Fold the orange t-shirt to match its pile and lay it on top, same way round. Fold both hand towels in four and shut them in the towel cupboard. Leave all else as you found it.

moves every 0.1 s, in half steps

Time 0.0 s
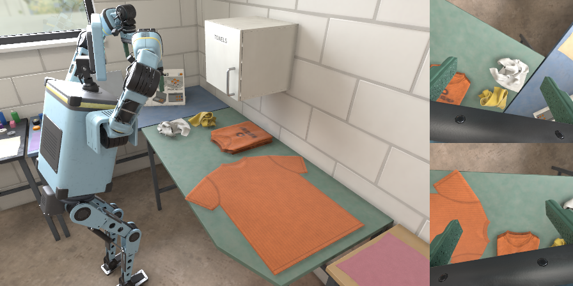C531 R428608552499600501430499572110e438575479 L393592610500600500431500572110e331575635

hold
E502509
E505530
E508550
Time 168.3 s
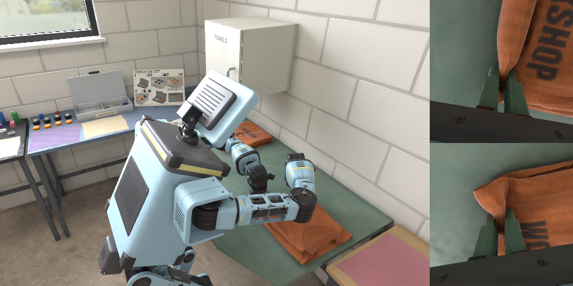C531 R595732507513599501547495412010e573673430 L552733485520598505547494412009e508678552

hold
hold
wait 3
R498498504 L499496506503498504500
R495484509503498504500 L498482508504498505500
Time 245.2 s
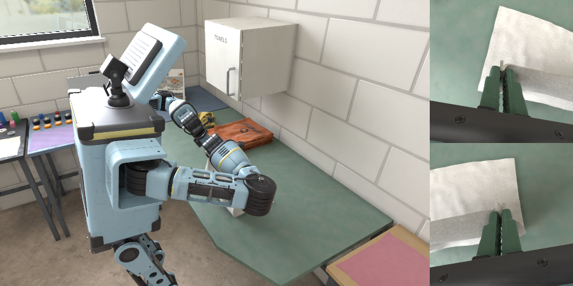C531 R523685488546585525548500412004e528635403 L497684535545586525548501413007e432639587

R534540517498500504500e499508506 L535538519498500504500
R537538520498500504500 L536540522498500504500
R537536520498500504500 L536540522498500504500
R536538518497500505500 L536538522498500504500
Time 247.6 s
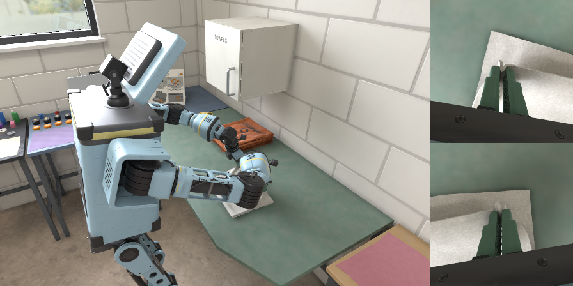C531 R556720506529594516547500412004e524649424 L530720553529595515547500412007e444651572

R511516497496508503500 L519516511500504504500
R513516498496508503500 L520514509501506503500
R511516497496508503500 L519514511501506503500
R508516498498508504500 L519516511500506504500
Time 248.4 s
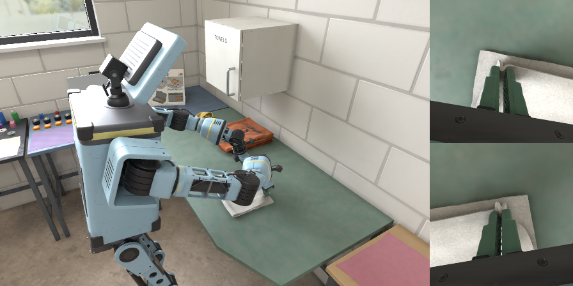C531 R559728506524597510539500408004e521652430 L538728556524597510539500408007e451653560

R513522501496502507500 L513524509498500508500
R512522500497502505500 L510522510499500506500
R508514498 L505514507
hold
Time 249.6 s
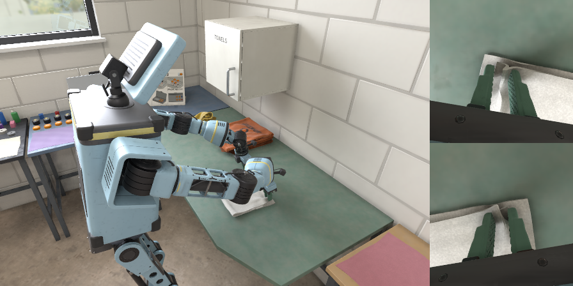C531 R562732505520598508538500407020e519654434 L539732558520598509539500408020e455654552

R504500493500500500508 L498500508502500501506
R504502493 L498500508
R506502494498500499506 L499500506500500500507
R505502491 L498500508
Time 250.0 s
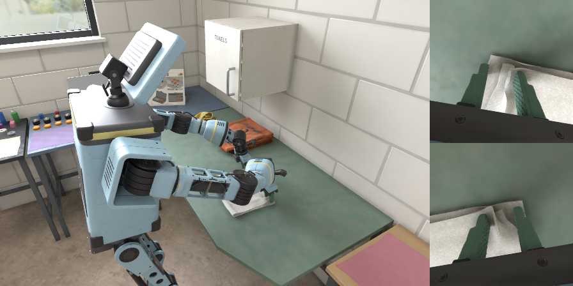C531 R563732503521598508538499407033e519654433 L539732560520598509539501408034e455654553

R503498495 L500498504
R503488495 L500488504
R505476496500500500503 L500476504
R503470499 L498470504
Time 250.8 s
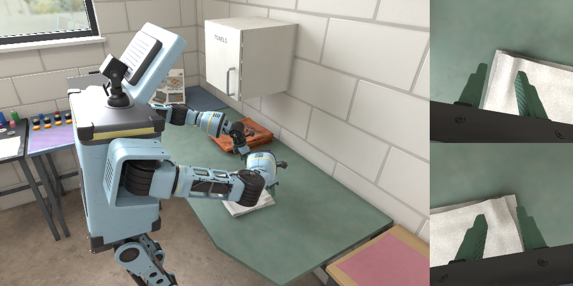C531 R562717501524596510538500407039e524648425 L537717560524596511539501408038e450648565

R487432491504500489500e519462462 L482434495503500490503
R488434489505500491500 L484434496503500490500
R490436490505500491500 L487436495503500490500
R492464493 L493464496
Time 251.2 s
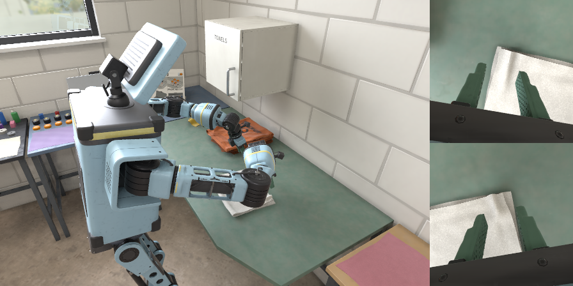C531 R559703498532594513538500407039e527640417 L533703559531594514539501408041e444643576

R498488499 L498490499
hold
L500500500
hold
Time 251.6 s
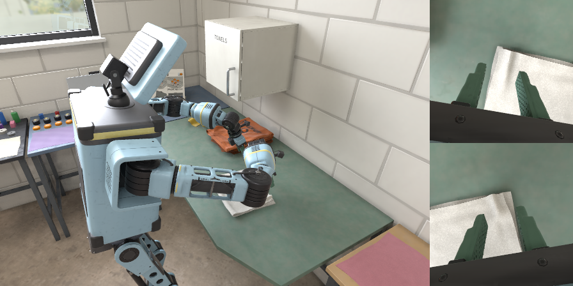C531 R559703498532594512538499407039e527640416 L533703559531594514539500408041e443642576

hold
B500502500
B501504501
B501507502
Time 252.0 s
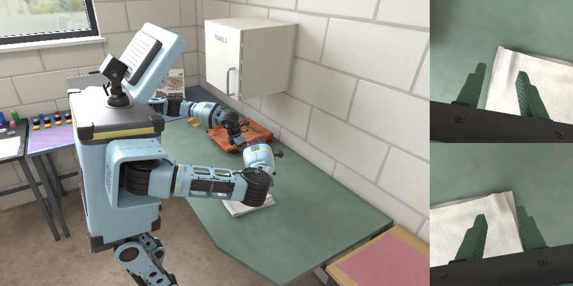C531 R559703500532594512538500408039e527640417 L533703560531594514539500408041e443642577

R499500502 B501510503
B501513504
B502515505
B502518506
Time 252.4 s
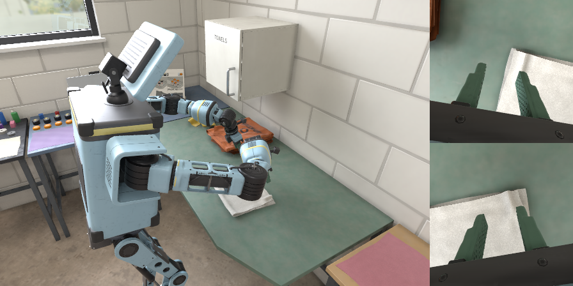C531 R555703507531594513539499408039e526640424 L529703568531594514540500409041e440642582

B503520506
B503523507
B503525507
B503528508
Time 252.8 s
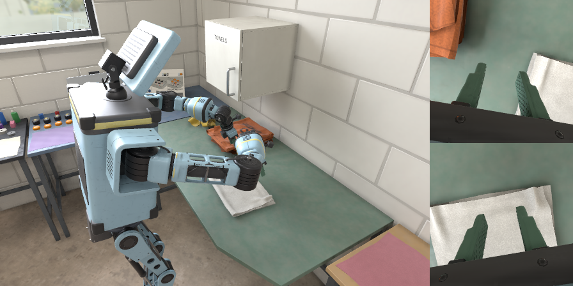C531 R551703520531594513541499409039e523640435 L523703580530594515542500409041e433642592

B504529509
B504531510
B504533510
B504534510
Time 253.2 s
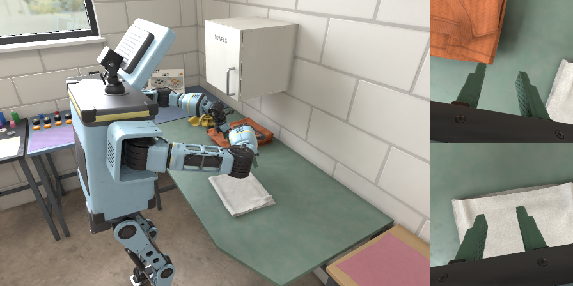C531 R544703537531594514544499410039e518640451 L514703596530594516545500411041e424642605

B504536510
B504537511
B504537511
B505538512
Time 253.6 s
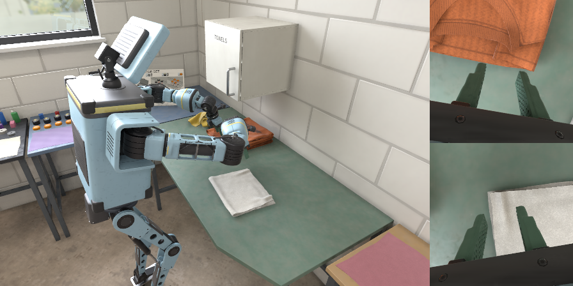C531 R535703557530594515547499412039e512640470 L503703615529594517548500412041e413642621

B505539512
B505539512
B504539511
B504539511
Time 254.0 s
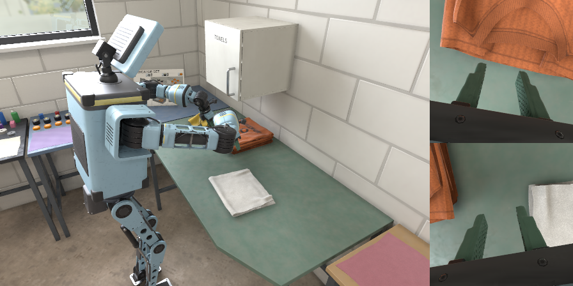C531 R526703575530594516550499413039e505640489 L492703632529594517551500414041e401642637

B505539512
B505538512
B504537511
B504536510
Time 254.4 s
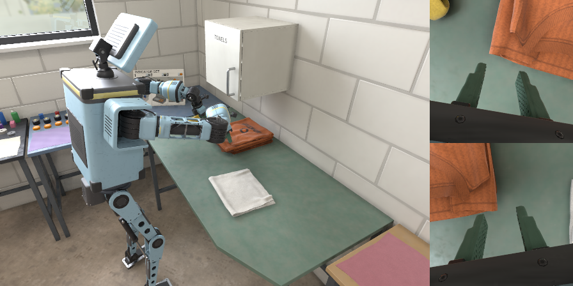C531 R514703597529594517553499415039e498640508 L478703652528594518554500416041e388642652

B504535510
B504534510
B504532510
B504530509
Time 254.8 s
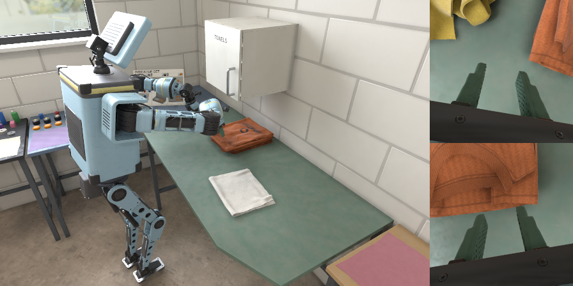C531 R504703613529594518556499417039e491640525 L467703668528594519557500418041e377642665

B504528509
B503526508
B503524507
B502522506
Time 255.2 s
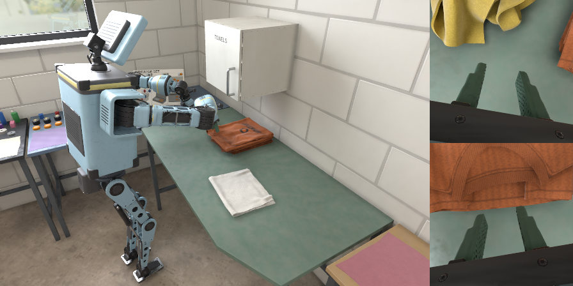C531 R496703626528594519558499418039e485640538 L458703680527594520559500419041e367642675

B502519506
B502516505
B502514504
B502511503
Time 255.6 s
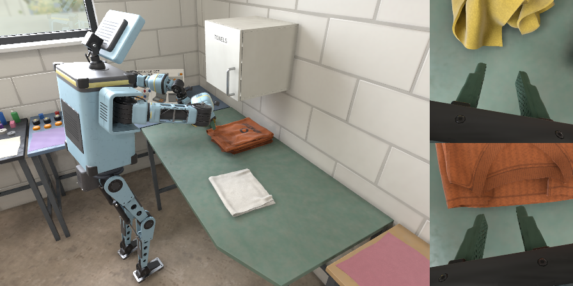C531 R491703634528594519559499419039e481640546 L452703687527594520560500420041e361642681

B501508503
B500506502
hold
hold
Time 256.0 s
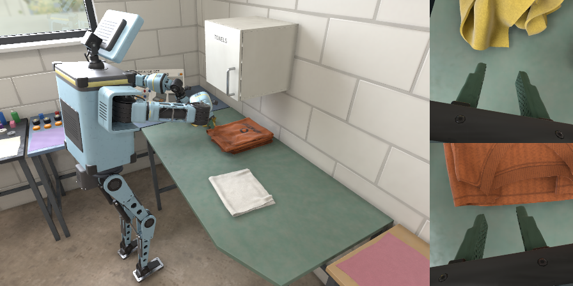C531 R489703636528594520559499419039e479640548 L450703689527594521560500420041e359642683

hold
hold
hold
hold
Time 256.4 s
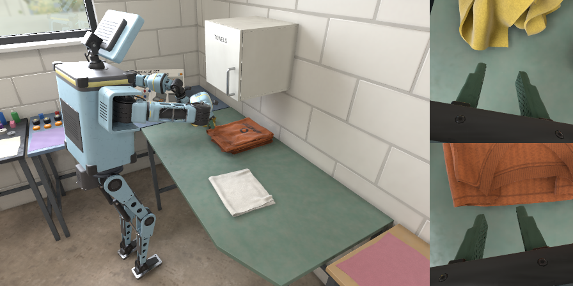C531 R490703636528594520559499419039e479640548 L450703688527594521560500420041e359642683

L515478531505506491520
L532456560511510483540
L537446569513512480500
L535448568513512480539
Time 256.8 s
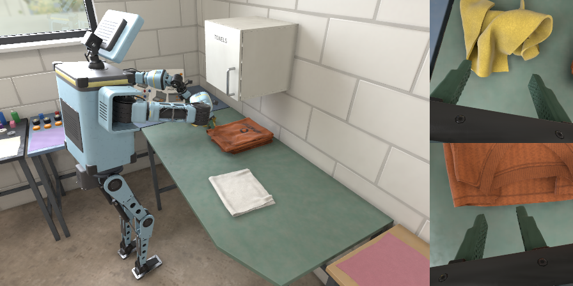C531 R490703636528594520559499419039e479640548 L457694700540588525554500416083e358639684

L537446569512512478500
L533450564512512481500
L520470540508508488500
hold
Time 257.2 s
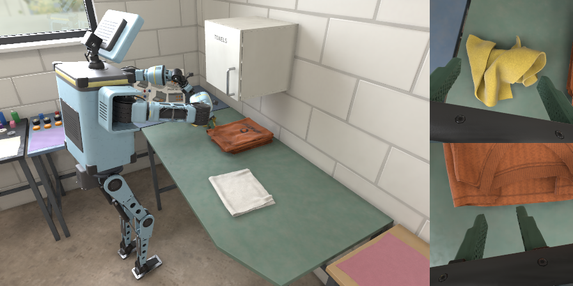C531 R490703636528594520559499419039e479640548 L462685711551582528548500412101e358637685

L500500500
hold
R500498500 L500498500
R500496500 L500496500
R501496501e508504500 L501496499e498502511
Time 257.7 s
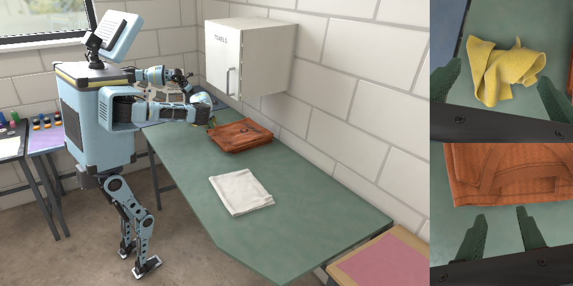C531 R490703636528594520559499419039e479640548 L462685711551582528548500412101e358637685

Re515510498 L501496499501500499500e496510519
R500500500e521518498 Le497518524
Re523516496 Le497514527
Re523522499 Le498520528
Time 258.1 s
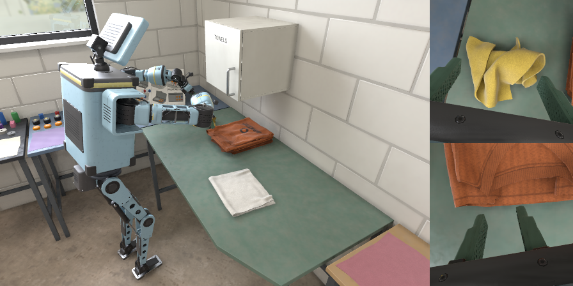C531 R490703636527594520559499419039e483643548 L462685711551581528548500412101e357640690

Re524526501 Le500524527
Re524528501 Le501526525
Re523530502 Le502528524
Re520532502 L501496501e504530523
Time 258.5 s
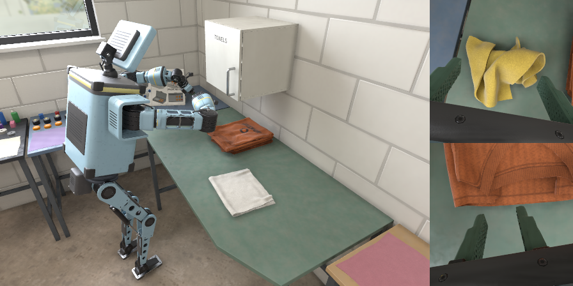C531 R490703636528594520559499419039e488650549 L462685711551581528548500412101e357646696

Re519532504 Le505530518
Re516530504 L500498500e505530515
Re513528504 Le505528513
R501500501e512528505 L500500500e506526511
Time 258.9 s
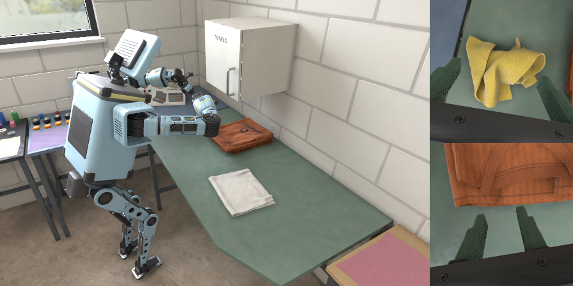C531 R490702636528594520559499420039e491657549 L462685711551581528548500412101e358653699

R500502500e512528505 Le507526510
R500502500e509526505 L500502500499500501500e507524507
Re507520504 Le506518505
Re504516504 L503500500e504514504
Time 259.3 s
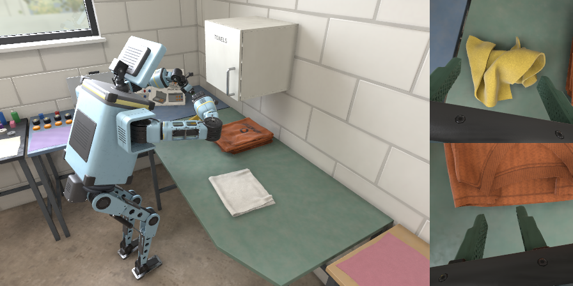C531 R490703636528594520559499420039e493662550 L462685711551581528548500412101e359658701

R500504500 Le504516501
L500502500
Re501506501 L500504500e499504501
hold
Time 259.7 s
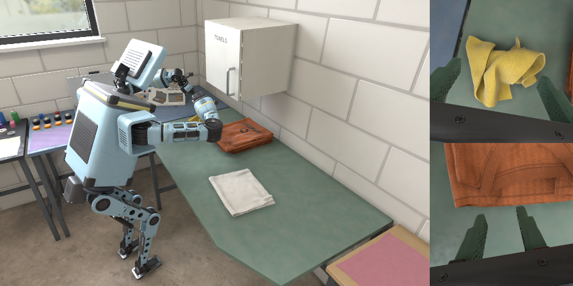C531 R490703636528594520559499420039e494664551 L462685711551581528548500412101e359659702

hold
hold
hold
hold
R500502497 L500502497 B501500500
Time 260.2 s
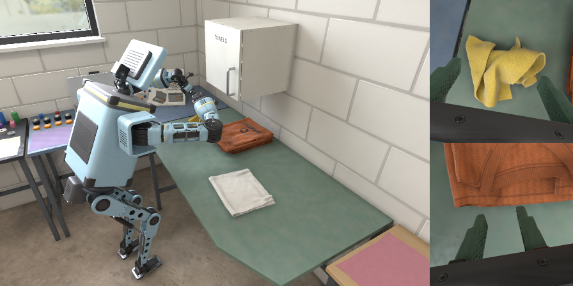C531 R490703636528594520559499420039e494664551 L462685711551581528548500412101e360660702

R497502494 L498502493 B503500501
R495502490500502500500 L497502492 B504500501
R494502486 L497502489 B506501502
R491500483 L494500483 B508501502
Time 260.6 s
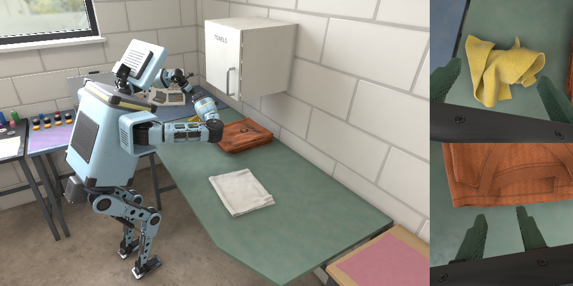C531 R490703635528594520559499419039e496664551 L462685711551581528548500412101e360660703

R489500482 L492502482 B510501503
R489502476500502500500 L492502479500502500500 B512501504
R488502475 L492502476 B513502504
R485500472 L491500475500502500500 B514502504
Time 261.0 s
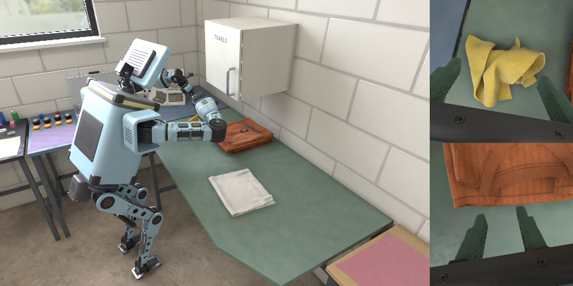C531 R490703635528594520559499419039e500665553 L462685711551581528548500412101e360660707

R484500471500502500500 L489500473 B514502504
R485500469 L488500469500502500500 B515502504
R487500468499502501500 L490502468 B515502504
R484500468499502501500 L490502470499502501500 B516502505
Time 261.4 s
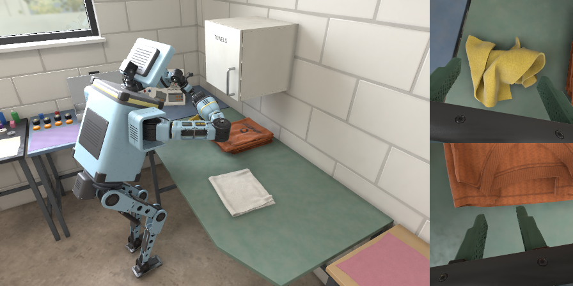C531 R490703635528594520559499419039e505665554 L462685711551581529548500412101e362661713

R481502468500502500500 L488502469499502501500 B516502505
R483502469500502500500 L490500470500502500500 B515502505
R484500470 L491500472500502500500 B514501504
R484498470499502501500 L489500472 B514501504
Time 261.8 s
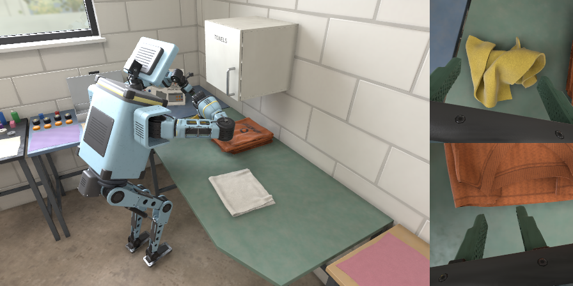C531 R490703635528594520559499420039e510665557 L462685711551581528548500412101e363661718

R487500473 L489500474500502500500 B513502504
R489502477500502500500e503494480 L492502480 B512502503
R489500480 L493500482 B510501503
R492498483 L493500482 B508501503
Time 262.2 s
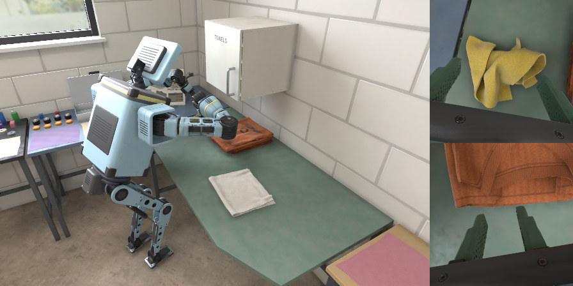C531 R490703636528594520559499419039e514665559 L462685711551581528549500413101e365661723

R493500484 L496500484500502500500 B507501502
R493500490 L496500490 B505500501
R496502496 B503500501
R499500496
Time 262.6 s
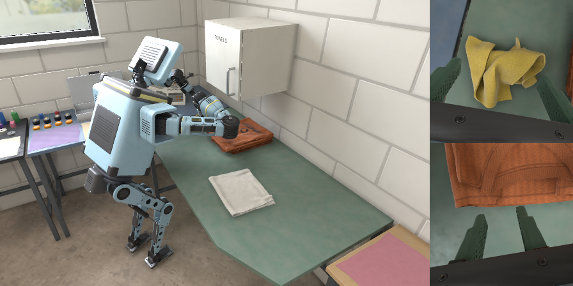C531 R490703636528594520559499420039e515665560 L462685711551581528548500412101e365661724

hold
hold
hold
hold
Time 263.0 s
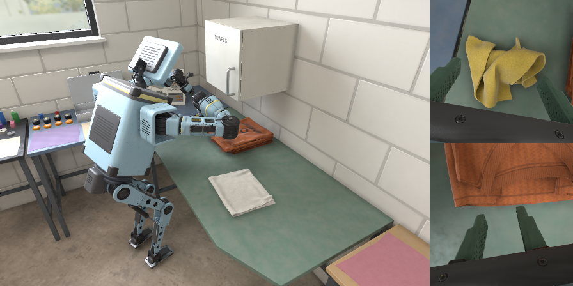C531 R490703635528594520559499420039e515665560 L462685711551581528548500412101e365661724

R487496501497486503500 L506508506500498506494
R472492502493470504500 L513516510503496511488
R467492504491464505500 L515520513504494513500
R467492504491466508497 L514518512503494514494
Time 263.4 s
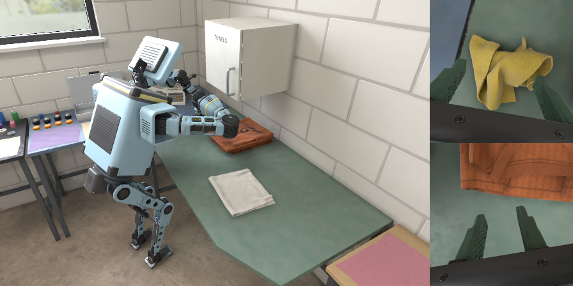C531 R484702636520596520575498434039e515664562 L465689714543585531551506414083e370661723

R469490502491466508497 L514518512503494514500
R469490502491466505500 L512518513504496513494
R469492502491466505500 L512518513504496513500
R469492502493466507500 L514516512503494514494
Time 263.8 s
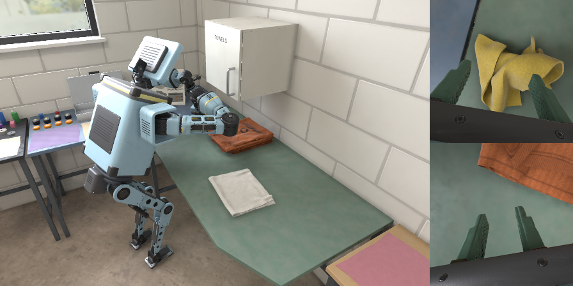C531 R477699636510598517590498456036e515663565 L468693716533588535553513416071e376660720

R467490501493466507500 L514518512503494514500
R469490502491466505500 L514520512504494513500
R473496507491466503500 L511522512504496513500
R477500511493466501497 L510524510504498510496
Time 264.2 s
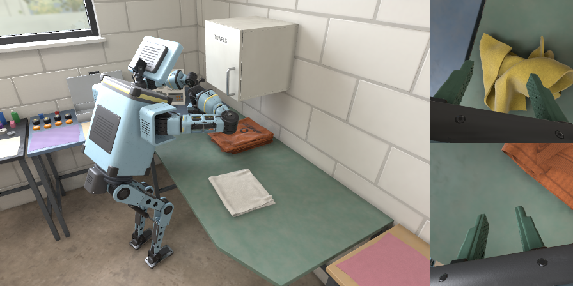C531 R471698637503599513598499481036e515663570 L471697719523590538554520419067e383659717

R478500515494468500500e495492530 L510526510504496510500
R478500515493468498500 L508528509504496510500
R480500514493466498500 L508528509505498511500
R478500515494466500500 L508528509505498511497
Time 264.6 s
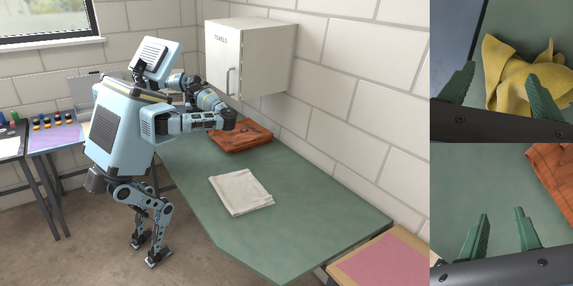C531 R466698641501600509600498507033e513662577 L473703721514590541554528421064e388660713

R478500515494468500500 L511526509504496510500
R480500514493468498500 L510526510504496510500
R480500514493466498500e492484530 L508526509504498510500
R480502514494466500500e491472528 L508526509505498511497
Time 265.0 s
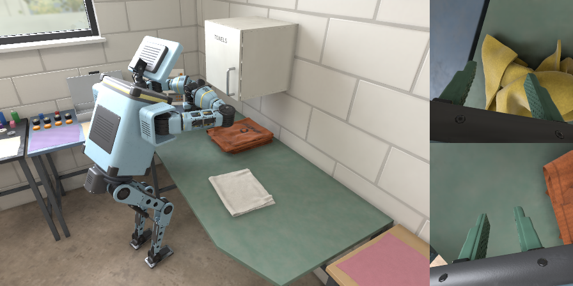C531 R461698644500600504595499532033e511660584 L475709723506590544554534423061e394662709

R481500515494468500500e489478529 L508526509507496510500
R481500515494470500500 L510524507505496509500
R489500508496482498500 L507514504
R496500501
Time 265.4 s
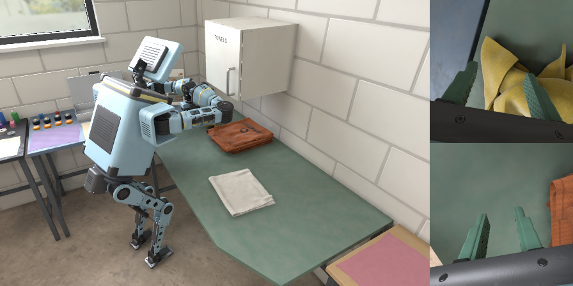C531 R458698646500600500588500548033e509657589 L476713724500588547553539425061e399664704

R499498501500500500500 L500500500500500500500
hold
R500500500
hold
L499500501499502501500
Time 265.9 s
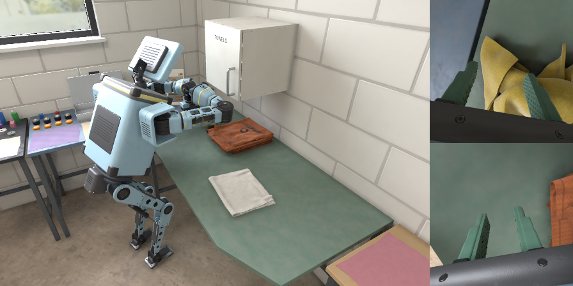C531 R458698646500600500588500548033e509657590 L476713724500588547553539425061e399664704

L504506507496512510500
L508512514493522515497
L511514514490526518500
L508516514490524518500
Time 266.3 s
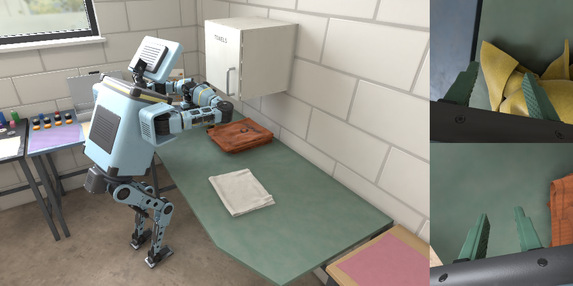C531 R458698646500600500588500548033e509657590 L478716726497591542538540416058e402663701

L505522514494516511500
L500528514
L498530513
L497530514
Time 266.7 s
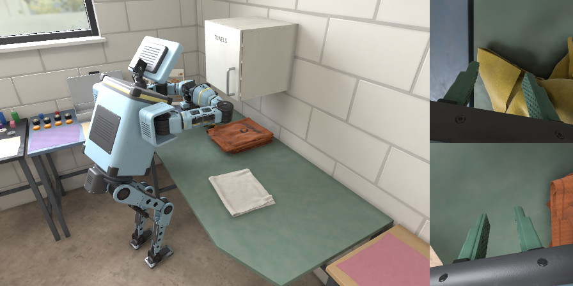C531 R458698646500600500588500548033e509657590 L478721729495592539530539413058e404666699

L500530514
L498530513
L498520507
hold
